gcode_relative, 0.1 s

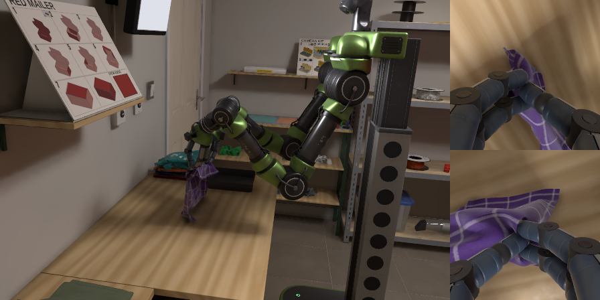R 576 95 192, 22 1 -98, -20 -98 -5, 0, tips 0 -8 144, 12 2 146, -12 1 146. L 582 315 236, 25 1 -97, 83 -51 21, 0, tips 0 3 144, 12 -6 148, -12 0 144. Base. Camera 238 1663 678, 16 -95 -27, -98 -18 4

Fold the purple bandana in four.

T1 G91 G1 X3.5 Y0.1 Z0.8 A-0.5 B-0.3 C0.4 S0.2
T2 G91 G1 X4.4 Y-0.4 Z2.8 A0.0 B-0.3 C0.0 S0.0
